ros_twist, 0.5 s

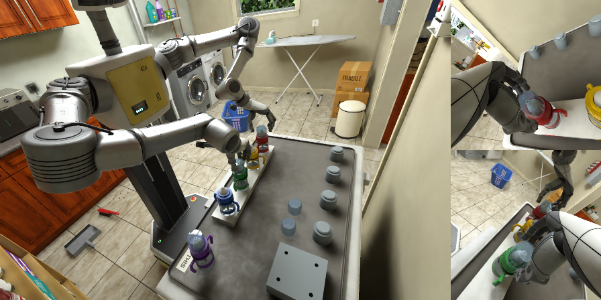R 536 -14 151, -1 2 -100, -14 99 2, 62, tips 12 12 134, 25 91 136, 6 90 135, -11 87 132. L 528 236 152, 3 2 -100, -89 -45 -3, 62, tips 12 -12 134, 26 -90 136, 6 -90 135, -12 -88 132. Base. Camera 853 -501 658, -48 64 -60, 86 49 -16

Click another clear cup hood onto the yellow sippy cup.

right_twist: {linear: {x: 0.049, y: -0.050, z: 0.094}, angular: {x: 0.00, y: 0.00, z: -0.32}}
right_gripper: {position: 0.066}
right_thumb: {thumb_x: 0.000, thumb_y: 0.000, thumb_z: 0.000}
right_index: {index_x: 0.000, index_y: -0.003, index_z: -0.001}
right_middle: {middle_x: 0.000, middle_y: 0.000, middle_z: 0.000}
right_ring: {ring_x: 0.000, ring_y: 0.000, ring_z: 0.000}
left_twist: {linear: {x: 0.046, y: -0.051, z: 0.086}, angular: {x: -0.01, y: 0.00, z: -0.12}}
left_gripper: {position: 0.065}
left_thumb: {thumb_x: 0.000, thumb_y: 0.000, thumb_z: 0.000}
left_index: {index_x: -0.002, index_y: -0.001, index_z: -0.002}
left_middle: {middle_x: 0.002, middle_y: 0.002, middle_z: 0.000}
left_ring: {ring_x: 0.000, ring_y: 0.000, ring_z: 0.000}
cmd_vel: {linear: {x: 0.000, y: 0.000}, angular: {z: 0.000}}
